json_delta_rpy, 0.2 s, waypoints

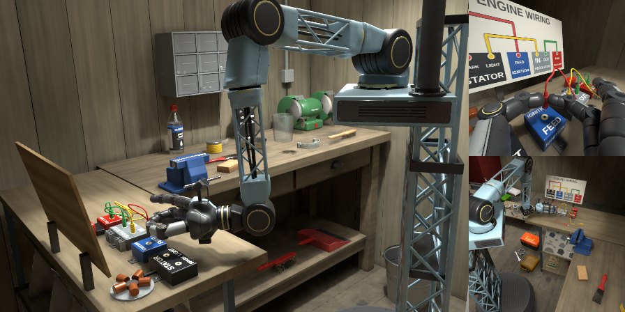R 585 548 90, 96 28 -6, 28 -96 -1, 4, tips 0 -16 159, 30 93 177, 0 11 161, -30 94 176. Base. Camera 32 1384 510, 34 -91 -25, -94 -34 -4

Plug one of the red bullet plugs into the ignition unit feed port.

{"arm": {"position": {"x": -2.8, "y": -1.4, "z": -4.4}, "rotation": {"roll": 0.1, "pitch": -1.1, "yaw": 0.0}, "grip": 0.00, "thumb": {"thumb_x": 0.0, "thumb_y": 10.1, "thumb_z": -6.0}, "index": {"index_x": 0.0, "index_y": 0.4, "index_z": -0.2}, "middle": {"middle_x": 0.0, "middle_y": -15.0, "middle_z": -9.1}, "ring": {"ring_x": 0.0, "ring_y": 0.1, "ring_z": 0.0}}}
